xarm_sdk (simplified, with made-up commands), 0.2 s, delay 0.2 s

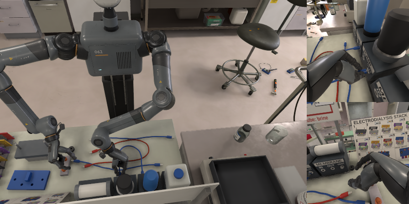R 488 -260 954, 29 62 -73, 90 -43 -1, 19, tips 26 20 124, 26 72 125, 6 40 65, -13 38 59. L 552 -23 911, 54 -17 -82, 6 -97 24, 0, tips 26 -39 123, 25 -62 127, 6 -40 65, -13 -38 59. Base. Camera 918 36 1937, -61 14 -78, 15 99 6
right.set_servo_cartesian([488.0, -260.2, 953.5, -179.5, -42.8, 64.4])
right.set_gripper_position(170)
right.move_thumb(25.9, 20.4, 124.1)
right.move_index(25.8, 71.9, 124.7)
right.move_middle(5.6, 40.2, 64.6)
right.move_ring(-13.0, 37.7, 59.0)
left.set_servo_cartesian([552.3, -23.0, 911.4, 163.7, -30.8, 12.2])
left.set_gripper_position(0)
left.move_thumb(25.6, -38.6, 123.1)
left.move_index(24.8, -61.9, 127.2)
left.move_middle(5.6, -40.0, 64.9)
left.move_ring(-13.0, -37.6, 59.1)
base.move(0.0, 0.0, 0.0)

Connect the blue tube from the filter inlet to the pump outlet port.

right.set_servo_cartesian([489.3, -260.3, 952.7, -179.4, -42.7, 64.3])
right.set_gripper_position(169)
right.move_thumb(26.0, 20.5, 124.0)
right.move_index(26.1, 71.5, 125.1)
right.move_middle(5.6, 40.3, 64.5)
right.move_ring(-12.7, 37.7, 58.9)
left.set_servo_cartesian([557.1, -23.1, 910.5, 163.6, -30.9, 12.2])
left.move_thumb(27.2, -51.1, 118.7)
left.move_index(23.5, -48.2, 123.0)
left.move_middle(5.6, -40.0, 64.8)
left.move_ring(-12.7, -37.6, 59.8)
base.move(0.2, 0.0, 0.0)
